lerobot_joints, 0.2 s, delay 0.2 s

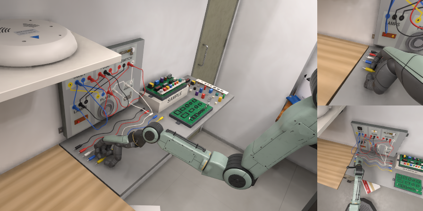R joints -50 13 87 16 -51 18, 418 549 1, -21 45 -87, 80 59 11, 8, tips 22 37 129, 23 76 130, 8 52 90, -13 48 80. Torso joints 732. Base. Camera -302 610 790, 78 -29 -55, -26 -96 13
{"j1.pos": -50.4, "j2.pos": 12.7, "j3.pos": 86.9, "j4.pos": 16.1, "j5.pos": -51.0, "j6.pos": 18.0, "grip.pos": 7, "thumb_x.pos": 22.3, "thumb_y.pos": 36.8, "thumb_z.pos": 128.8, "index_x.pos": 23.5, "index_y.pos": 76.3, "index_z.pos": 130.4, "middle_x.pos": 8.3, "middle_y.pos": 52.4, "middle_z.pos": 89.9, "ring_x.pos": -13.2, "ring_y.pos": 48.4, "ring_z.pos": 79.6, "t1.pos": 731.9, "forward.pos": 0.0, "left.pos": 0.0, "turn_left.pos": 0.0}

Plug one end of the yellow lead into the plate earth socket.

{"j1.pos": -50.2, "j2.pos": 13.2, "j3.pos": 87.6, "j4.pos": 15.9, "j5.pos": -56.6, "j6.pos": 20.3, "grip.pos": 8, "thumb_x.pos": 22.2, "thumb_y.pos": 36.4, "thumb_z.pos": 129.0, "index_x.pos": 23.5, "index_y.pos": 76.0, "index_z.pos": 130.4, "middle_x.pos": 8.3, "middle_y.pos": 51.8, "middle_z.pos": 89.3, "ring_x.pos": -13.2, "ring_y.pos": 48.0, "ring_z.pos": 79.1, "t1.pos": 731.9, "forward.pos": 0.1, "left.pos": 0.0, "turn_left.pos": 0.0}
